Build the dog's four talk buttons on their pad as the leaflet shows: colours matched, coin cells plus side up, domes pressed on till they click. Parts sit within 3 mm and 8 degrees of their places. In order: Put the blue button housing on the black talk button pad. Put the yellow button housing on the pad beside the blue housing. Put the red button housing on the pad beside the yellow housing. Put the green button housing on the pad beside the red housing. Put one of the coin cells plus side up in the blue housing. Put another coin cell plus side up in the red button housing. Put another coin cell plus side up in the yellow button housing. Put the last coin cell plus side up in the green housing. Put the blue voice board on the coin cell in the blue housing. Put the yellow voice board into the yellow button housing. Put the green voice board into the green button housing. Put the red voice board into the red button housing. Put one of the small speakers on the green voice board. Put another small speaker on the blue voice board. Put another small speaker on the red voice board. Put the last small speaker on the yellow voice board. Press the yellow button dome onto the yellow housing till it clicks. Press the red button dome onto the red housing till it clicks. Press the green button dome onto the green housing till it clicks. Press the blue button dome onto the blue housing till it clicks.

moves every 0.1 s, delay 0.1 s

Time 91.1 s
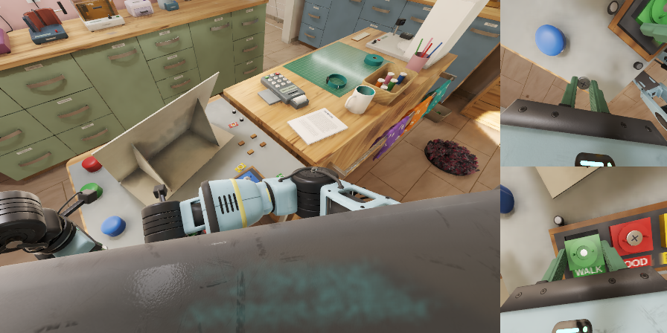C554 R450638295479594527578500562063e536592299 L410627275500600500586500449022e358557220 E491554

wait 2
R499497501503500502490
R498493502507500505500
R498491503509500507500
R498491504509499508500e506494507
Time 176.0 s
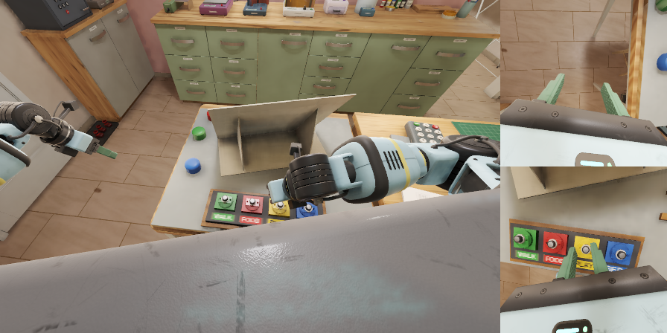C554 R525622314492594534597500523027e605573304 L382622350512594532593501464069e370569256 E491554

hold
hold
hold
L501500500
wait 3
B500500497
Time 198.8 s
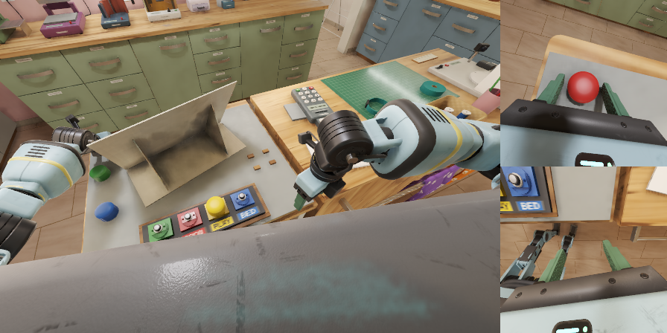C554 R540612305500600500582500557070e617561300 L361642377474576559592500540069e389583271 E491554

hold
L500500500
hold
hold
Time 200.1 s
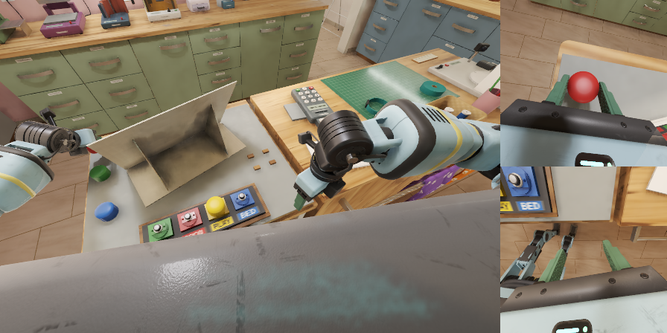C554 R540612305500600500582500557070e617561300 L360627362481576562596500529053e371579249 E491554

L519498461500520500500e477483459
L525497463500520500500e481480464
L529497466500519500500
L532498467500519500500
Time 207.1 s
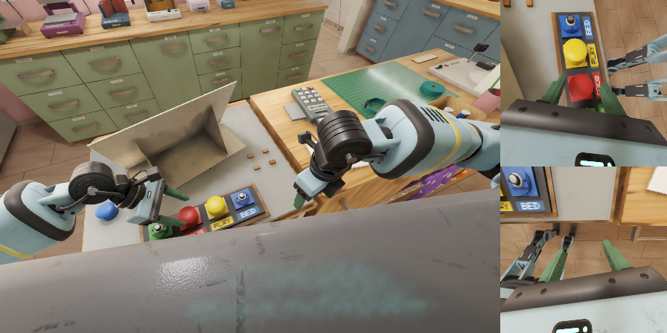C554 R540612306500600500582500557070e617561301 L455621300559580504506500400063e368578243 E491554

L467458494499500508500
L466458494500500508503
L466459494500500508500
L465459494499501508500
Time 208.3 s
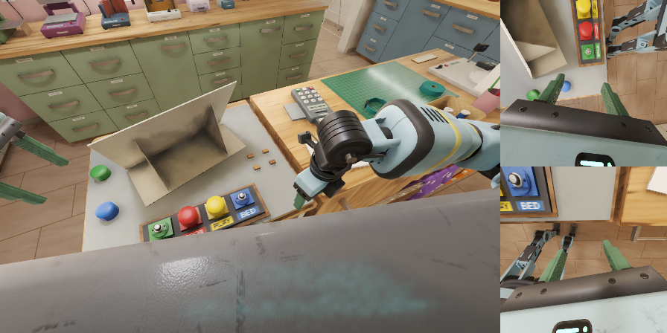C554 R540612306500600500582500557070e617561301 L407576296527596502506500400069e358552232 E491554

L471536532499500508500e504511516
L472537534500500509500
L473536534500500509500
L474536533500500508500
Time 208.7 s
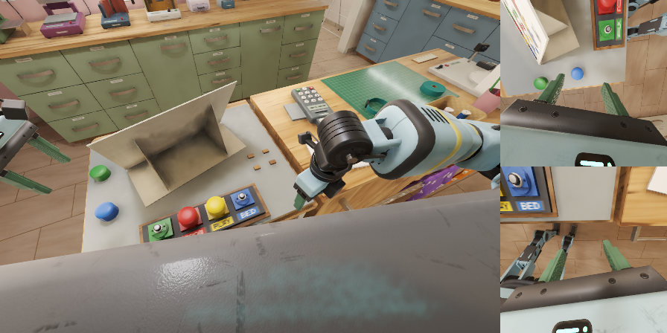C554 R540612305500600500582500557070e617561300 L394591309515599500506499400069e361557240 E491554

L474537533500500508500
L474538534500500509500
L474537535501500508500
L475537534501500506500
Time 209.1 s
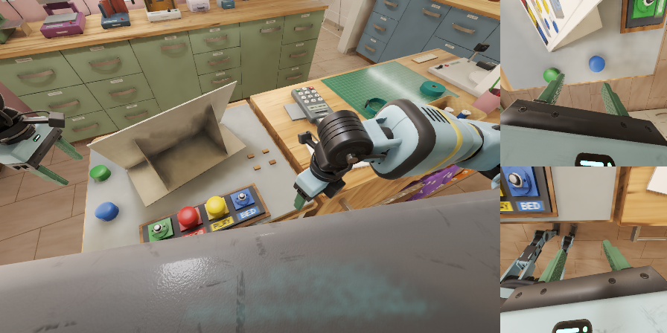C554 R540612305500600500582500557070e617561300 L383607323504600499506499400069e366563250 E491554

L475537534
L476537533
L479537530
L482536526
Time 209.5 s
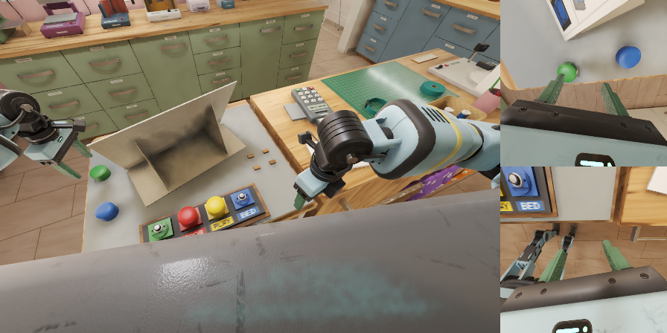C554 R540612305500600500582500557070e617561300 L372623337501600499506499400069e374568262 E491554

L488530518
L494523510
L498514504
L500507501
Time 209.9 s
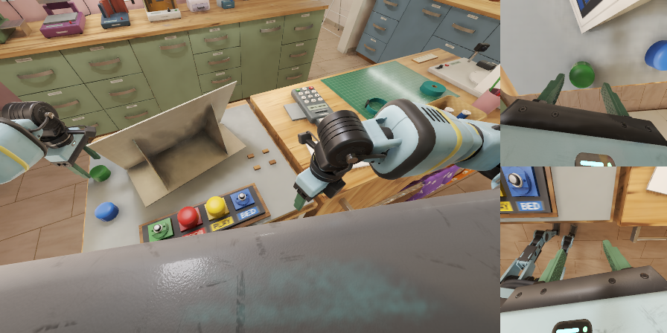C554 R540612305500600500582500557070e617561300 L367634343500600499506499400069e379571268 E491554

L500502501
L500501501
hold
hold
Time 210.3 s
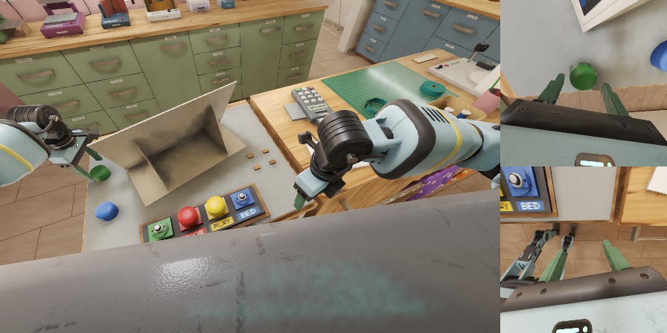C554 R540612305500600500582500557070e617561300 L367635344500600500506500400069e379571268 E491554

hold
L500505500
L500510500
L500513500
L499514500
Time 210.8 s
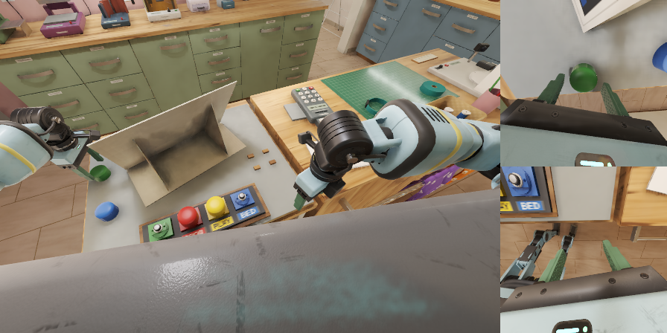C554 R540612305500600500582500557070e617561300 L367638344500600500506500400069e381572269 E491554

L500514500
L500511500
L500506501
hold
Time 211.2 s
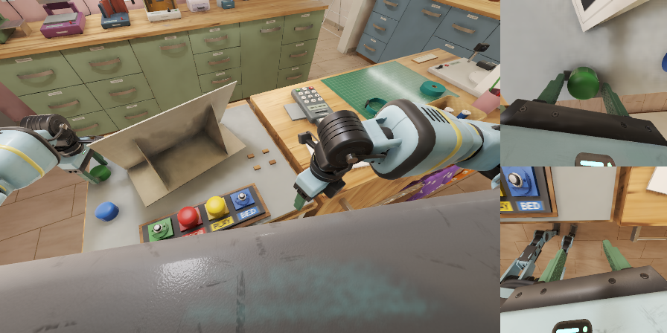C554 R540612305500600500582500557070e617561300 L367643344500600500506500400069e382574270 E491554

L500501500
L500500500500500500474
L500500500
hold
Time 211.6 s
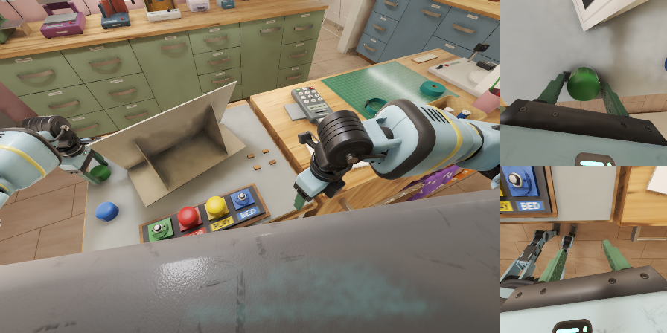C554 R540612305500600500582500557070e617561300 L367644344500600500506500400055e382574270 E491554

hold
hold
hold
L500493499
L500484498
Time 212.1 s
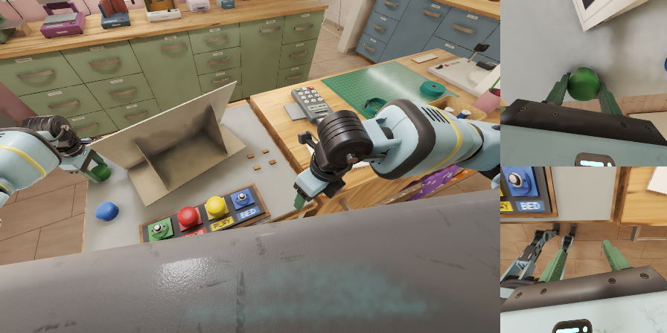C554 R540612305500600500582500557070e617561300 L367643344500600500506500400053e382573269 E491554

L499473491
L499468481
L498474466
L499485453
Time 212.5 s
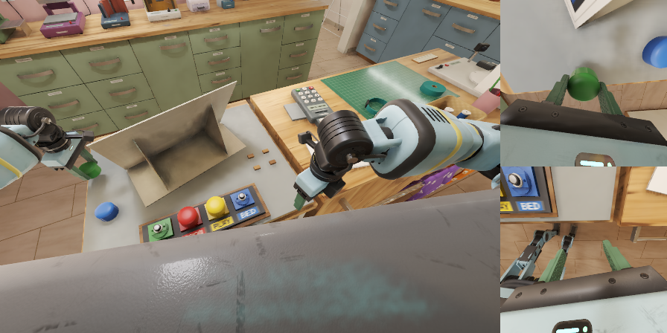C554 R540612305500600500582500557070e617561300 L366631335499600501506501400053e372569258 E491554

L504494448
L512499449
L525501455
L536501462
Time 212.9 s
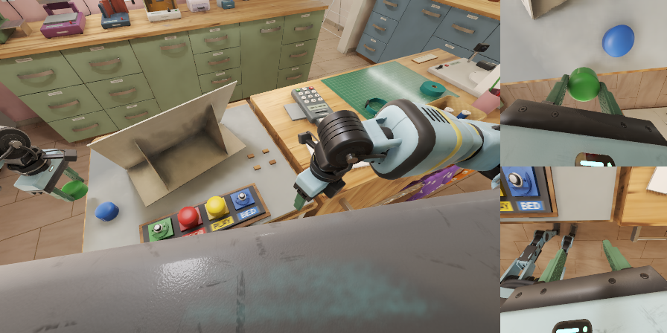C554 R540612305500600500582500557070e617561300 L372629314499600501506501400053e362565238 E491554

L544500470
L549499476
L551498480
L552496483
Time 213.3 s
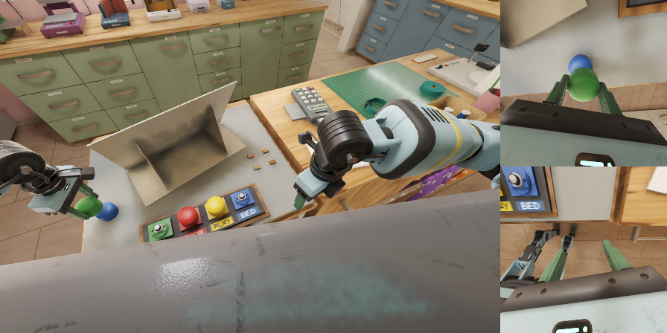C554 R540612305500600500582500557070e617561300 L392628303499600500506500400053e361565233 E491554

L553496485
L552495487
L552495488
L552494488
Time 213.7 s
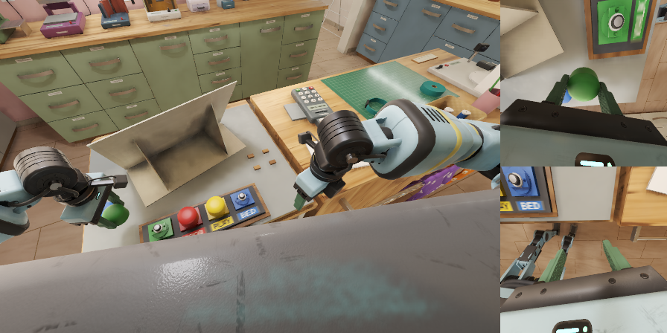C554 R540612305500600500582500557070e617561300 L415626297500600500506500400053e364571239 E491554

L549496489
L543498490
L532502493
L521506496
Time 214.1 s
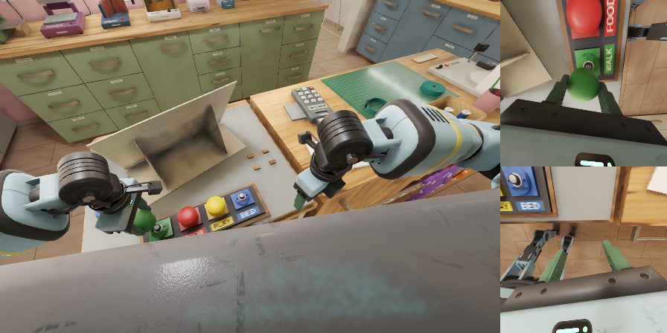C554 R540612305500600500582500557070e617561300 L434625293499600500506500400053e371579249 E491554

L510507497
L503504499
hold
L500501500
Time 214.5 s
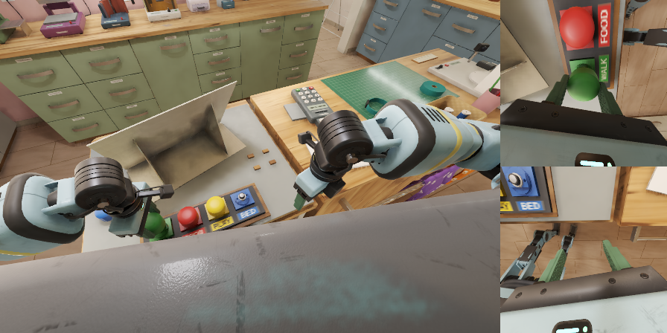C554 R540612305500600500582500557070e617561300 L437627292500600500506500400053e373580250 E491554

hold
hold
hold
L499505500
L499510500
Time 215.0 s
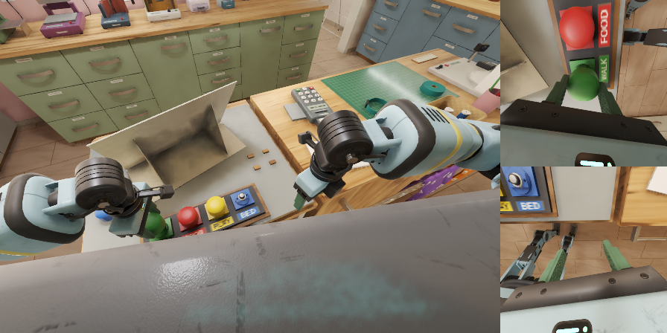C554 R540612305500600500582500557070e617561300 L437627292500600500506500400053e373581250 E491554

L499513500
L500514501
L500512501
L500510500
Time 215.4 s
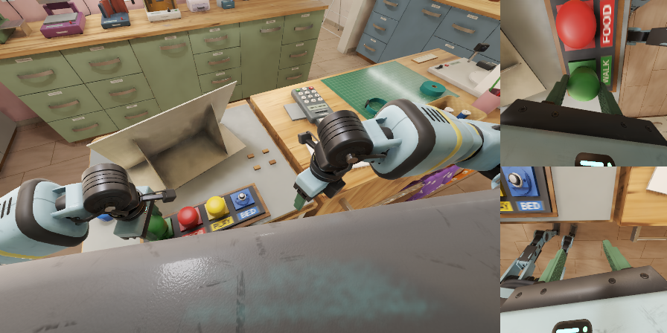C554 R540612305500600500582500557070e617561300 L436633292500600500506500400053e373583249 E491554

L500508500
L500508500
L500508500
L500508500
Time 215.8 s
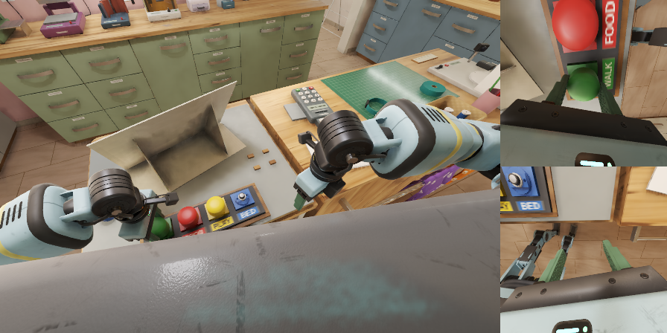C554 R540612305500600500582500557070e617561300 L436637292500600500506500400053e373584248 E491554

L500509500
L500511500
L500512500
hold
hold
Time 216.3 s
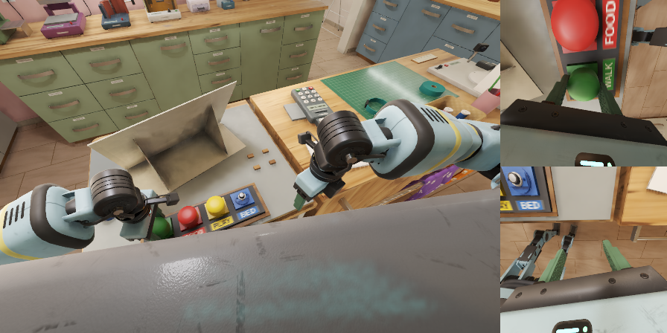C554 R540612305500600500582500557070e616561301 L436637293500600500506500400053e373584248 E491554

L500506500
L500501500
L500498500
L500496500
L500495500
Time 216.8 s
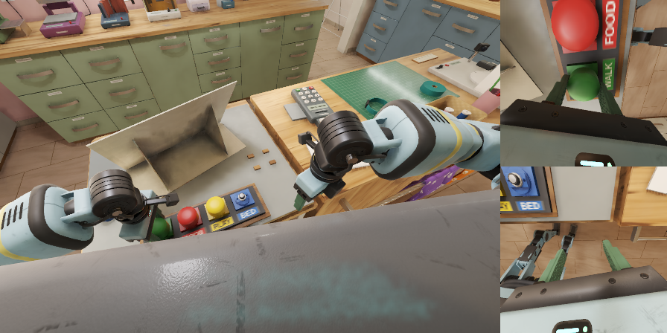C554 R540612305500600500582500557070e617561300 L437636292500600500506500400053e373583248 E491554

hold
hold
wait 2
L500501500
L500503500
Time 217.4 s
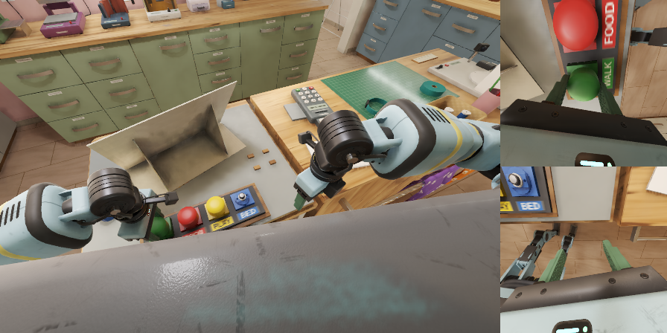C554 R540612305500600500582500557070e617561300 L436635292500600500506500400053e373583248 E491554

L500504500
L500503500500500500510
hold
hold
